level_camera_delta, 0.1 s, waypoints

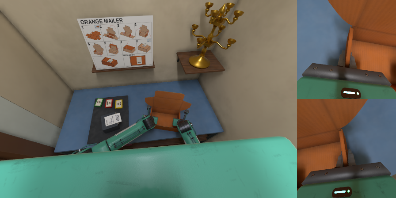R 238 815 357, 10 81 58, 98 0 -18, 10. L 19 815 383, 10 82 57, 99 0 -17, 9. Base. Head -5 56. Camera 1704, 0 82 57, 100 0 0

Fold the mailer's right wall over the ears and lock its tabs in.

R508514502502504491514 L499509499502500500491 B500500500 E500500
